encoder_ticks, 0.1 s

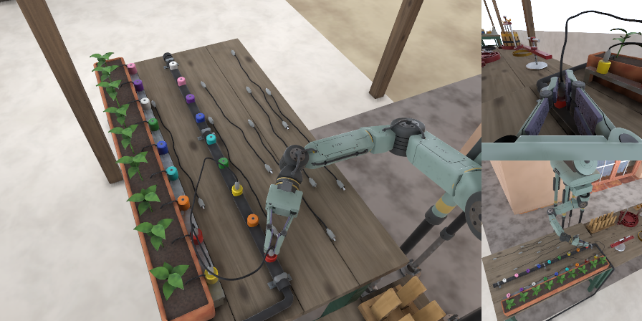R joints 109 71 -91 108 -32 52 -79, 666 -193 77, 65 75 -13, 76 -65 1, 11. Torso joints 611. Base. Camera 885 103 841, -26 -57 -78, -91 41 0
3288,2853,1010,3274,1689,2643,1147,11,611,0,0,2048

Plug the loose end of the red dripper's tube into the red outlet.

3288,2853,1010,3274,1689,2643,1147,21,611,0,0,2048
